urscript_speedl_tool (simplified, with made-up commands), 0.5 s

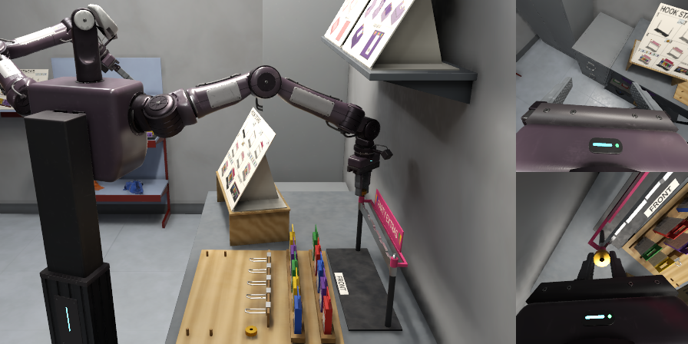R 335 603 1517, 0 100 0, -73 0 -69, 28. L -525 317 2033, 63 72 30, 43 0 -91, 110. Base. Camera 827, 0 33 94, 100 0 0

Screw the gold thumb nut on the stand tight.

right: speedl(in_tool([0.000, -0.001, 0.001, 0.00, 0.00, 1.96]), a=5)
right: rq_move(196)
left: speedl(in_tool([0.000, 0.000, 0.000, 0.00, 0.00, 0.00]), a=5)
left: rq_move(0)
set_base([0.000, 0.000, 0.000])
